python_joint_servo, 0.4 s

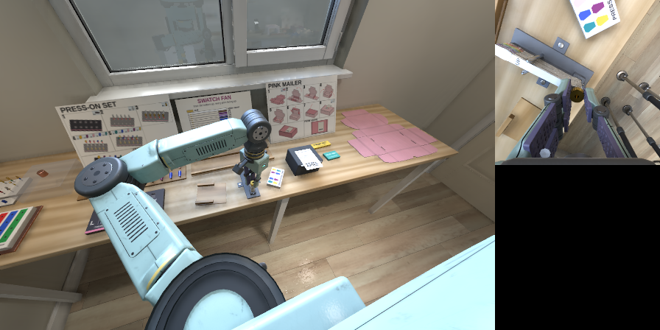R joints -35 90 81 125 85 97 155, 573 -180 86, 0 0 -100, -91 -41 0, 17. Torso joints 580. Base. Camera 230 -28 588, 63 -24 -74, -35 -94 0
arm.servo_j([-0.609, 1.576, 1.421, 2.182, 1.478, 1.690, 2.711])
arm.gripper.move(0.017)
torso.move(0.580)
base.move(0.000, 0.000, 0.000)

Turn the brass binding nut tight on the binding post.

arm.servo_j([-0.610, 1.575, 1.421, 2.182, 1.478, 1.689, 2.713])
arm.gripper.move(0.033)
